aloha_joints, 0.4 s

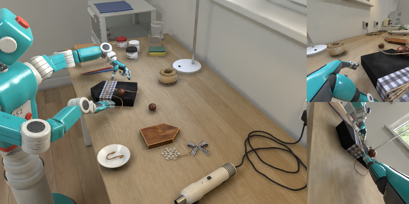R joints 87 -4 -95 91 -123 37 -155, 285 208 9, 4 26 -97, 15 95 26, 19, tips 36 69 49, 18 95 64, 2 101 67, -11 96 64, -26 80 58. L joints -39 63 62 61 -53 75 161, 236 459 41, 30 -68 -67, -92 -39 0, 63, tips 10 7 81, 16 -68 83, 4 -70 83, -6 -26 44, -14 -25 39. Torso joints 195. Camera 853 -563 708, -33 76 -56, 92 40 -1
[-0.688, 1.105, 1.090, 1.069, -0.919, 1.312, 2.810, 1.00, 0.010, 0.007, 0.081, 0.016, -0.068, 0.083, 0.004, -0.070, 0.083, -0.006, -0.026, 0.044, -0.014, -0.025, 0.039, 1.511, -0.068, -1.655, 1.584, -2.151, 0.641, -2.704, 0.30, 0.036, 0.069, 0.049, 0.018, 0.095, 0.064, 0.002, 0.101, 0.067, -0.011, 0.096, 0.064, -0.026, 0.080, 0.058, 0.195]

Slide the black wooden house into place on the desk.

[-0.705, 1.033, 1.053, 1.230, -0.941, 1.209, 2.852, 1.00, 0.010, 0.007, 0.081, 0.016, -0.070, 0.083, 0.004, -0.070, 0.083, -0.006, -0.026, 0.043, -0.014, -0.026, 0.039, 1.463, -0.166, -1.680, 1.470, -2.191, 0.615, -2.702, 0.30, 0.037, 0.069, 0.049, 0.018, 0.094, 0.064, 0.002, 0.101, 0.067, -0.011, 0.096, 0.064, -0.026, 0.081, 0.056, 0.195]
